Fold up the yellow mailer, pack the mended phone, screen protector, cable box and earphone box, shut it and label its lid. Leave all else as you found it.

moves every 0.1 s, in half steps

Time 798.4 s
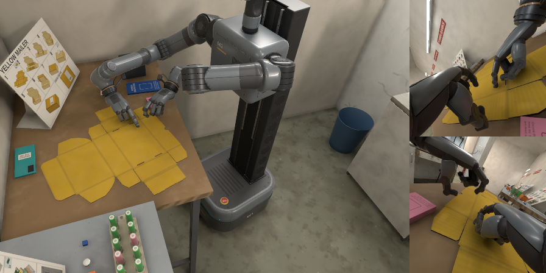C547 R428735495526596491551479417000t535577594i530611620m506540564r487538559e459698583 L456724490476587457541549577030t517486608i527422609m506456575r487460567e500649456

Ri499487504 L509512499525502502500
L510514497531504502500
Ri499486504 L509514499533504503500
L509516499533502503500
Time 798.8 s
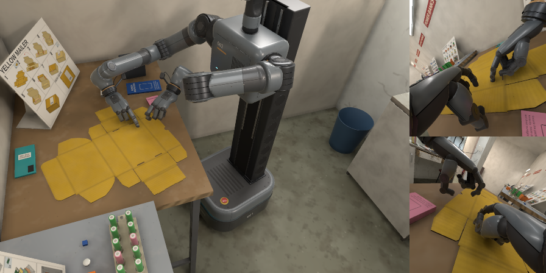C547 R428735495526596491551479417000t535577594i530610620m506540564r487538559e459698583 L458727491473594479542531585030t517486608i527422609m506456575r487460567e503649446

L509518499531502502500
L505520497531504502500e515502455
L503522499528504503500e520504458
L499526497521502501500e514512471
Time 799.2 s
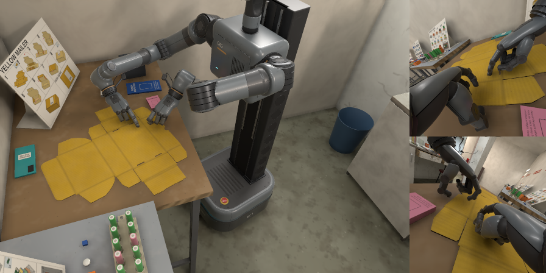C547 R429735495526596491551479417000t535577594i530610620m506540564r487538559e459698583 L460731491471596500544513589030t517486608i527422609m506456575r487460567e507650436

L497528497513500500500e506512487
L492520493
L487516489
L482514485
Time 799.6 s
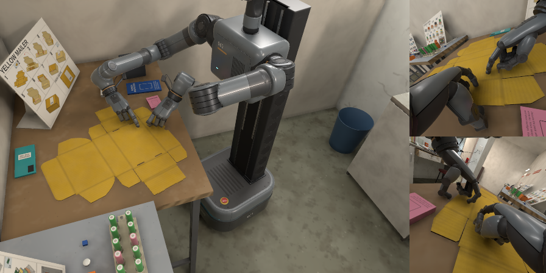C547 R429735495525596491551479416000t535577594i530610621m506540564r487538559e459698583 L459733491471596505545509589030t517485608i527422609m506456575r487460567e508651434

L480514483
L484514486
L484516484e503520497
L484516484
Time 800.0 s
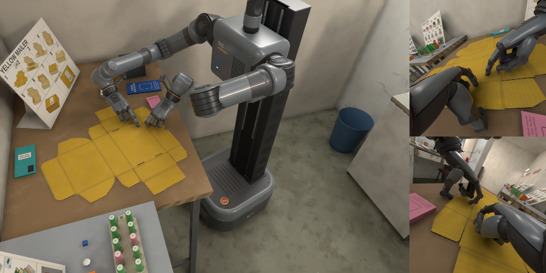C547 R429735495525596491551479416000t535577594i530610621m506540564r487538559e459698583 L457733490472596506545508589032t516487608i527422609m506456575r487460567e509652432

Lt502498500
hold
Lt503496500
hold
L487512487t504496499
L487508489
L489504490493496502500t504495499
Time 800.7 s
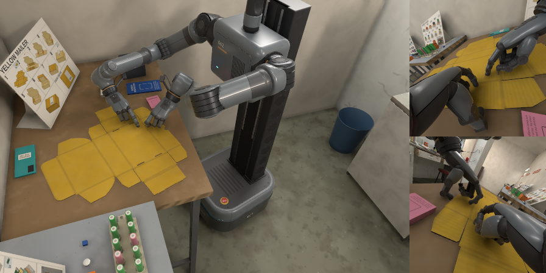C547 R429735495525596491551479416000t535577594i530610621m506540564r487538559e459697583 L457733490472596506545508589031t516487608i527422609m506456575r487460567e509653432

L489502490492496504500
L491500490492496504500
L491498490494496504500
L491494490494496504500
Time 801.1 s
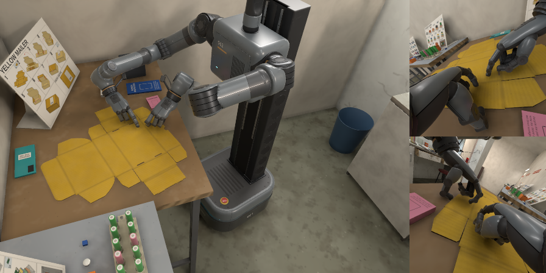C547 R429735495525596491551479416000t535577594i530610621m506540564r487538559e459697583 L457732490470595502545512589031t517487609i527422609m506456575r487460567e508653433

L489490490495496503500t504495498
L488492492496496501500t503494498
hold
Lt503494497
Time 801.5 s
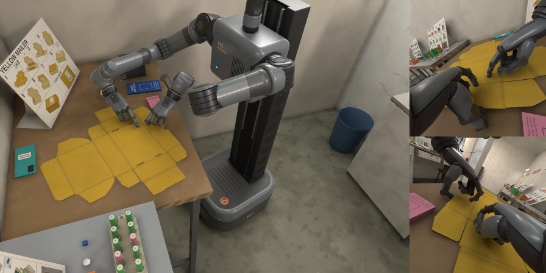C547 R428735495525596491551479416000t535577594i530610620m506540564r487538559e459697583 L457731490469595500544514589031t517486609i527422609m506456575r487460567e508652434

Lt504494497
hold
L489494490494496498500
L487490487491496495500
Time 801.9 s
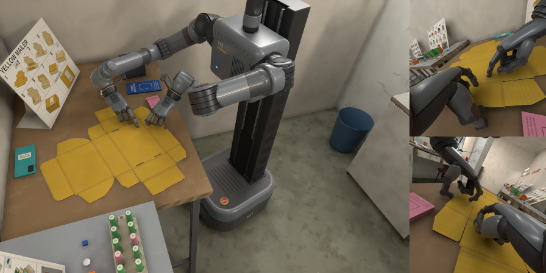C547 R428735495525596491550479416000t535577594i530610620m506540564r487538559e459697583 L457731490470595499544515589029t518484608i527422609m506456575r487460567e508652435

L483486488488496492500
L483482488486496487500t503497498
L481476487483496482500
L479474487482496479500e488476523
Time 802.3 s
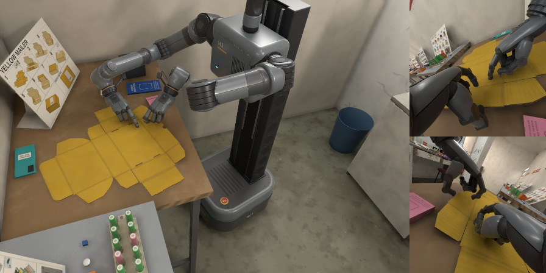C547 R428735494525596491550479416000t535577594i530610620m506540564r487538559e459697583 L457727489480597490546518587029t518485608i527422609m506456575r487460567e506650438

L475474485484502484500t502497497
L470474481489508488500
Ri499487505 L465474478494510494500
L463476473496512499500t503498498
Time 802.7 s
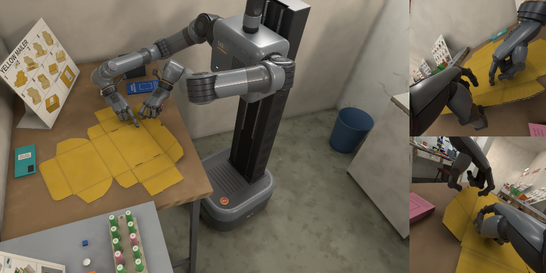C547 R428735495525596491550479416000t535577594i530610621m506540564r487538559e459698583 L453721488489598483553520582029t517484607i527422609m506456575r487460567e505645439

L461484472498512499500
L460492469498512499500
Ri499486504 L458500469497512501500t504500499
L461510472495512503500
